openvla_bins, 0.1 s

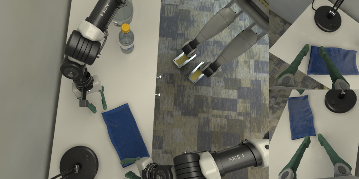R -152 75 785, 17 62 76, -94 33 -6, 30. L -30 326 760, -55 23 80, -34 -94 3, 39. Camera 859, 1 -13 -99

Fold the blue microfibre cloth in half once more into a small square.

130 118 127 129 127 127 62 132 125 129 127 128 126 81
